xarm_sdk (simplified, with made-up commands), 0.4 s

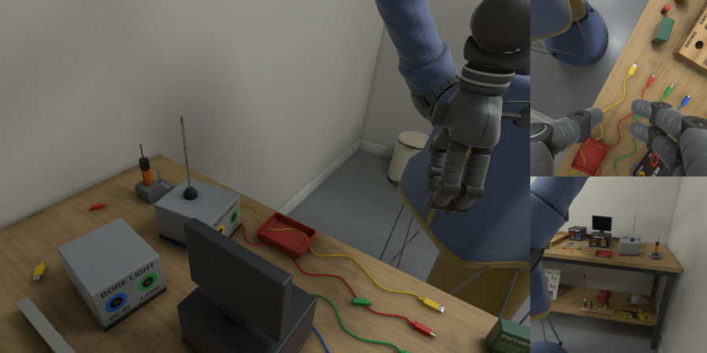R 382 294 240, 0 0 -100, 28 96 0, 32, tips 0 -30 175, 15 24 177, -15 24 177. Base. Camera 724 702 552, -10 -83 -55, -99 10 3
arm.set_servo_cartesian([381.8, 293.9, 240.1, -180.0, -0.3, 163.5])
arm.set_gripper_position(179)
arm.move_thumb(0.0, -30.3, 175.1)
arm.move_index(15.2, 24.3, 177.0)
arm.move_middle(-15.2, 24.3, 177.0)
base.move(0.0, 0.0, 0.0)

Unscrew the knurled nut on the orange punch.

arm.set_servo_cartesian([381.2, 294.5, 240.0, -180.0, -0.2, 163.6])
arm.set_gripper_position(209)
arm.move_thumb(0.0, -31.3, 176.1)
arm.move_index(15.2, 29.3, 177.9)
arm.move_middle(-15.2, 29.3, 177.9)
base.move(33.0, 12.7, 2.0)
